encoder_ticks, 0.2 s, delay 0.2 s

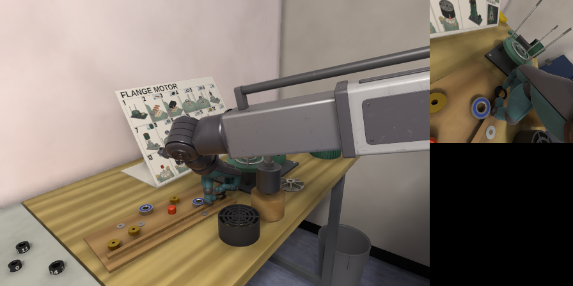R joints -12 77 154 -38 -88 107, 668 16 831, 0 -3 -100, 0 -100 3, 6, tips 17 30 103, 17 69 104, 6 32 77, -8 29 70, -17 30 61. Torso joints 667. Base. Camera 296 501 1194, 58 -74 -33, -80 -60 -4
1907,2927,154,1619,1050,3271,6,17,30,103,17,69,104,6,32,77,-8,29,70,-17,30,61,667,0,0,2048

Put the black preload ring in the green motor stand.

1919,2960,142,1612,1057,3204,0,18,32,103,17,66,103,6,32,73,-8,28,66,-17,31,60,667,0,0,2048
